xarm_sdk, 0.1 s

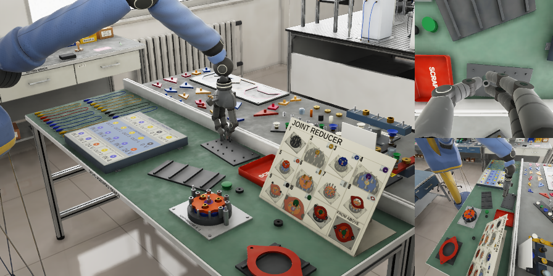R 524 -881 131, 1 0 -100, 61 80 0, 5, tips 0 -15 176, 15 13 177, -15 13 178. Base. Camera -1158 -1421 905, 85 32 -41, 32 -94 -6
arm.set_servo_cartesian([524.3, -881.5, 131.1, 179.7, 0.5, 142.7])
arm.set_gripper_position(28)
arm.move_thumb(0.0, -14.6, 175.8)
arm.move_index(15.2, 12.9, 177.3)
arm.move_middle(-15.2, 13.0, 177.6)
base.move(0.0, 0.0, 0.0)

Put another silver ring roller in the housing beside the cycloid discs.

arm.set_servo_cartesian([470.9, -882.8, 131.4, 179.7, 0.4, 137.7])
arm.set_gripper_position(18)
arm.move_thumb(0.0, -13.4, 175.3)
arm.move_index(15.2, 12.7, 176.9)
arm.move_middle(-15.2, 12.1, 177.1)
base.move(-0.1, 0.0, 0.0)
